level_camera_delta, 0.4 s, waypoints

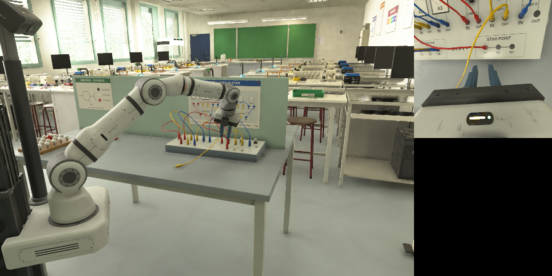R 77 398 1349, -9 96 28, 93 18 -32, 24. Base. Camera 525, -1 29 96, 100 3 0

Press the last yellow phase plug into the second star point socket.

R412506472460522525500 B500500500
